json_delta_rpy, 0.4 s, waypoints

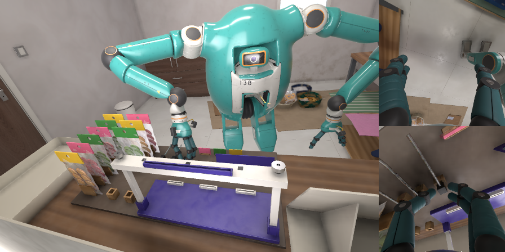R 341 -331 814, 29 -6 -95, 61 78 14, 23, tips 0 -20 145, 12 19 146, -12 19 147. L 117 364 589, 0 0 -100, -1 -100 0, 126, tips 0 75 145, 12 -74 147, -12 -74 147. Base. Camera 909 -218 1298, -85 -10 -52, -1 98 -18

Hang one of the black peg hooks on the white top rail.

{"right": {"position": {"x": -0.1, "y": -0.1, "z": 0.1}, "grip": 0.06, "thumb": {"thumb_x": 0.0, "thumb_y": 7.6, "thumb_z": 0.4}, "index": {"index_x": 0.0, "index_y": -7.8, "index_z": 0.4}, "middle": {"middle_x": 0.0, "middle_y": -9.0, "middle_z": 0.0}}, "left": {"position": {"x": 0.0, "y": 0.1, "z": 0.0}}}
